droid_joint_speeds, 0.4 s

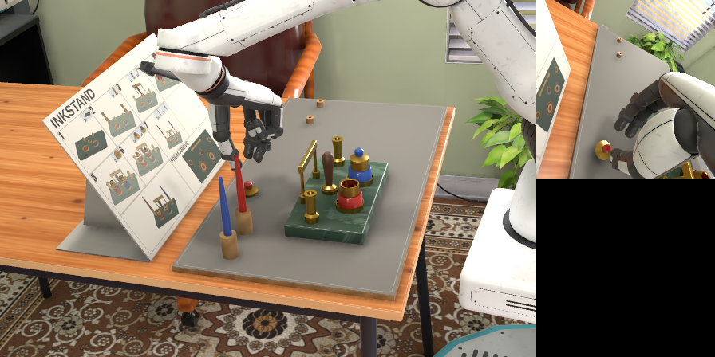R joints -21 29 81 -66 113 93, 613 83 837, 0 0 -100, -25 -97 0, 28, tips 21 42 176, 34 91 179, 9 91 178, -14 57 94, -30 56 84. Torso joints 322. Camera -6 1199 1513, 40 -77 -50, -91 -41 -8

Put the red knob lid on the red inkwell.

[0.00, 0.10, 0.12, 0.14, -0.27, 0.25, 0.80, 0.000, 0.000, 0.000, 0.000, 0.000, 0.000, 0.000, 0.000, 0.000, 0.000, 0.000, 0.000, 0.000, 0.000, 0.000, 0.000]
